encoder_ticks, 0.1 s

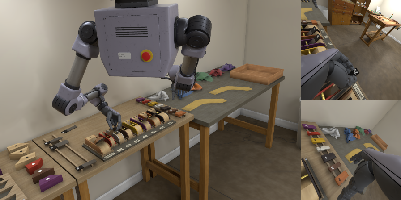R joints 31 -15 57 160 56 -163, 628 -9 1017, -6 4 -100, 99 -11 -6, 96, tips 15 -12 123, 26 105 124, 5 106 125, -16 106 122, -40 102 103. L joints -20 26 108 68 -96 -22, 180 254 988, -72 -25 -64, -56 76 33, 13, tips 16 -32 124, 22 -60 125, 5 -59 125, -12 -43 56, -28 -40 51. Torso joints 787. Base. Camera -1018 -349 1698, 88 28 -39, 28 -96 -6
2403,1876,2695,3866,2686,198,96,15,-12,123,26,105,124,5,106,125,-16,106,122,-40,102,103,1816,2348,3278,2826,960,1800,13,16,-32,124,22,-60,125,5,-59,125,-12,-43,56,-28,-40,51,787,0,0,2048

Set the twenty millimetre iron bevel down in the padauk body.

2403,1876,2694,3865,2686,198,96,15,-12,123,26,105,124,5,106,125,-16,106,122,-40,102,103,1822,2355,3262,2845,964,1779,0,24,-80,94,20,-33,111,5,-35,110,-12,-43,56,-28,-40,51,787,0,0,2048
